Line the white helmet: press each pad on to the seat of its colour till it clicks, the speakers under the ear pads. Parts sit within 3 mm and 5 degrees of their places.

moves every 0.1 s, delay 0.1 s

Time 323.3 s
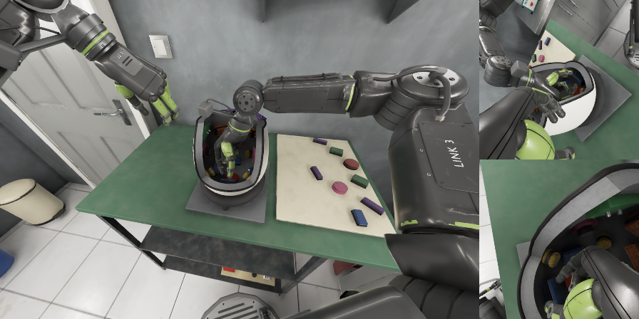C543 R490584330505587451440542568018t515524624i515571625m506543570r490541562l479540557e577526317 L449542338488591541405477523043t515482624i524424625m506424625r490460566l479461559e396532279

R506489487511470509500m500500502r500500502l500500502
R508490486511470510500r500500502
R510491486511470511500
R513492486511471512500r500499501e523514493
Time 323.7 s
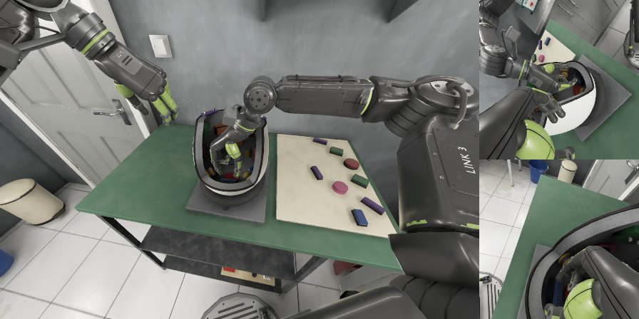C543 R492580326511595470410522538022t515521624i515573626m506543574r490541565l478539559e584530315 L449542338488591541405477523043t515482624i524424625m506424625r490460566l479461559e396532279

R516493485512471513500r500499501e528514489
R520493484513472515500
R527496484513474517500
R534498485513477518500
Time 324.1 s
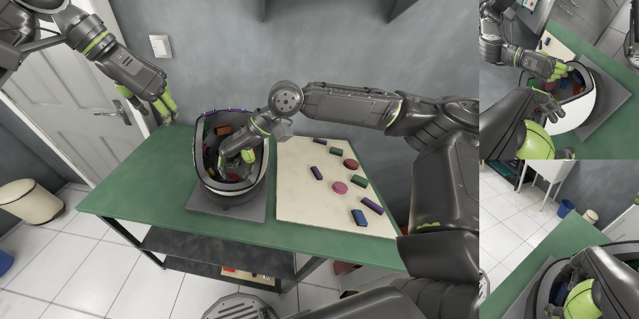C543 R499577321500600492400499497022t515521624i515573626m506543574r490540566l478540559e596537310 L449543338488591541405478523043t515482624i524424625m506424625r490460566l479461559e396532279

R538501486512483517500
R541503489510489516500
R544506492508495515500
R548510494507500513500
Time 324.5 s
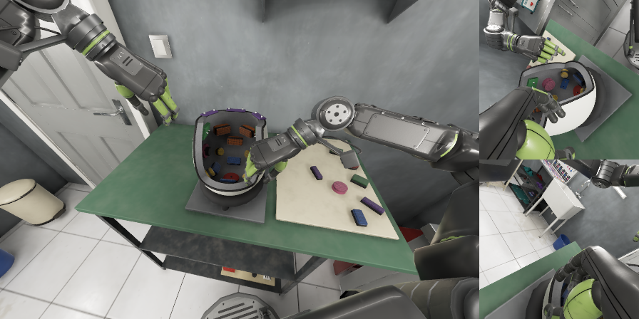C543 R514578316474596507408477469022t515521624i515573626m506543574r490540566l478540559e616548293 L449542338488591541405477523043t515482624i524424625m506424625r490460566l479461559e395532279

R554514495506504510500
R557517496506508506500
R558519497507510502500e514499431 Le501500501
R557521497508512498500e507500437
